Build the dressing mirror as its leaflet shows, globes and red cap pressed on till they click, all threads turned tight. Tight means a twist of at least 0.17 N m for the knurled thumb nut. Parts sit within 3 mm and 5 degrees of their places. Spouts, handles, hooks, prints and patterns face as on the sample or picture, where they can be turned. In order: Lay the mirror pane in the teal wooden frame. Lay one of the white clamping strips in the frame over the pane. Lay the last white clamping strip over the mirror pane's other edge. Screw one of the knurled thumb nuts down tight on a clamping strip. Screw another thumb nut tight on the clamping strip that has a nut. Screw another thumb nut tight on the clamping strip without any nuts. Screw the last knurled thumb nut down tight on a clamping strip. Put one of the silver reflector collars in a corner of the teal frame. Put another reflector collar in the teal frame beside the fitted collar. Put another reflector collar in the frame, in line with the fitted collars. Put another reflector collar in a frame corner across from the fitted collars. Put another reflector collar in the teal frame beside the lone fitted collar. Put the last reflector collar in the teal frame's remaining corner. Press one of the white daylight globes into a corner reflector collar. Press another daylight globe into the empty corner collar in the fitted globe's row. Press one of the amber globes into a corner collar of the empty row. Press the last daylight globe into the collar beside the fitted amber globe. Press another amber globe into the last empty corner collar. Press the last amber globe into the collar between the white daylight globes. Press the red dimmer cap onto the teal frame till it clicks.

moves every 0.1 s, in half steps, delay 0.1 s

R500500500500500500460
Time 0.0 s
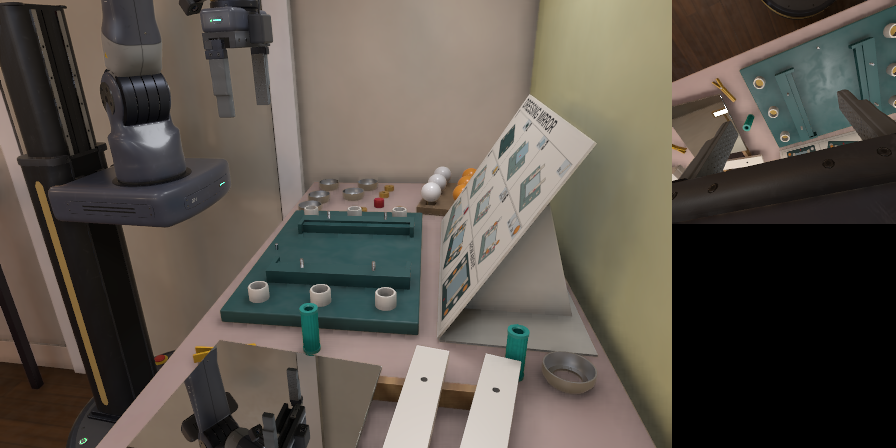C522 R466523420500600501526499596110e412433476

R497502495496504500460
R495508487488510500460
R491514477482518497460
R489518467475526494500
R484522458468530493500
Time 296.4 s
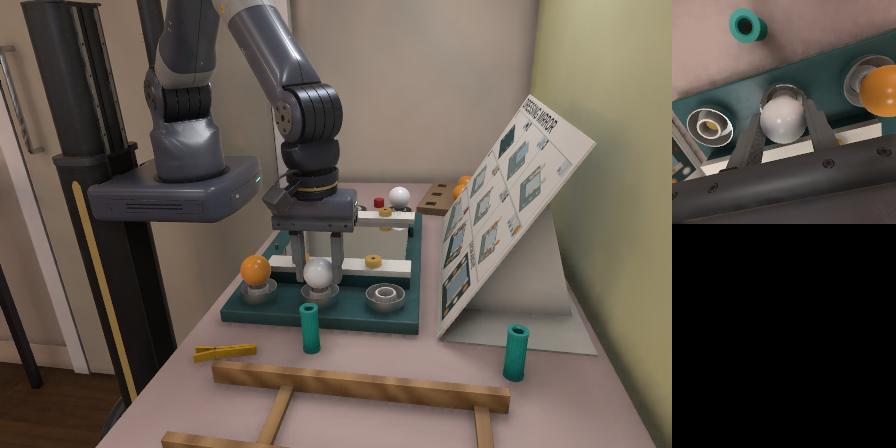C522 R490581397500600500402500520042e457458441

R499534503
R499524503
R499514503
R499512503
hold
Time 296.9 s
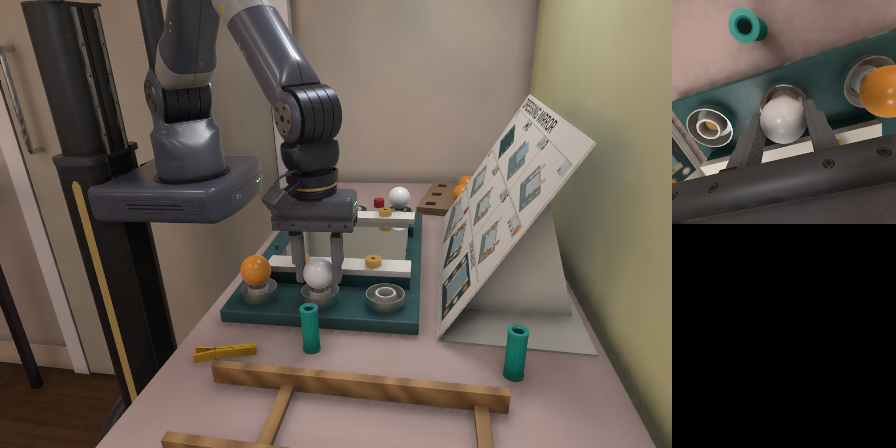C522 R490581397500600500402500520041e456458441

hold
R501504502
R500498500
R500496500
hold
hold
R498498501500500500500
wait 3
R498498501500500500516
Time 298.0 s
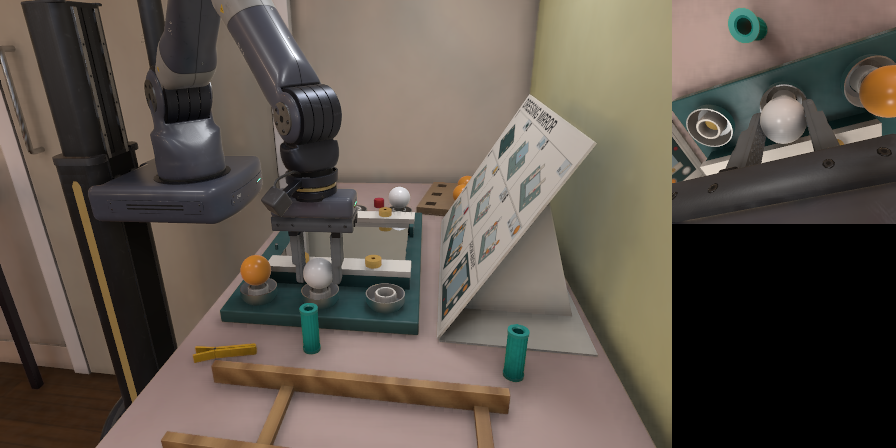C522 R490581397500600500402500520041e456458441

hold
hold
hold
R501492502
R501468502
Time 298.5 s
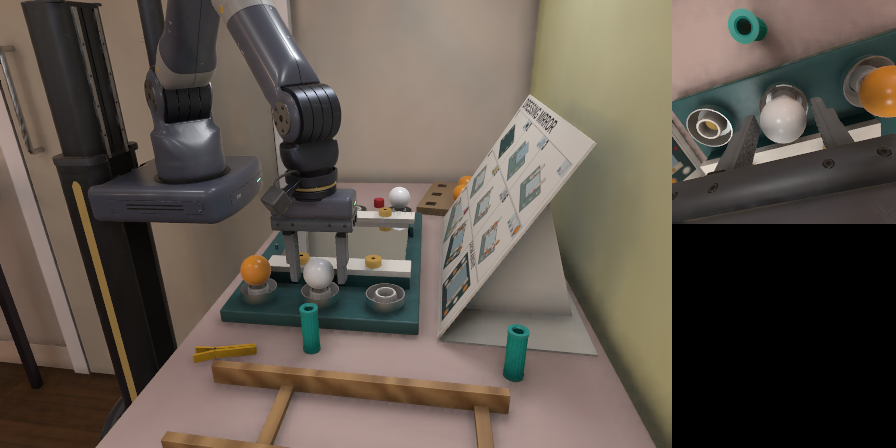C522 R489581397500600500402500520057e456458441

R501442506
R506426518
R519424540
R538440575
R553462604
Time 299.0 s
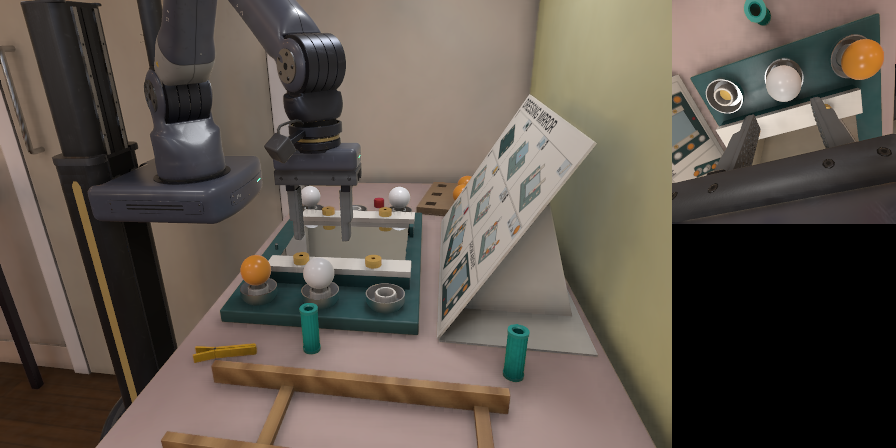C522 R493564403500600500402500520057e453450449

R557480615
R559490618
R561496617
R561500617
R561500617
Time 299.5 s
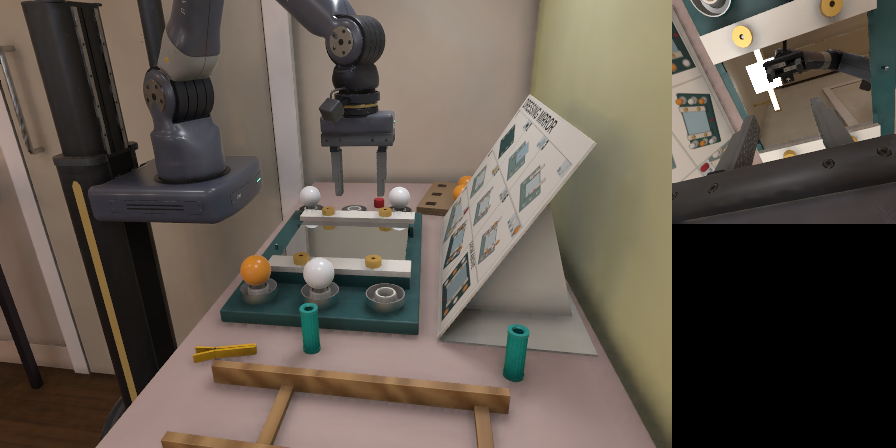C522 R506560430500600500402500520057e456443466

R562500615
R566500614
R569500612
R571500607
R577500601
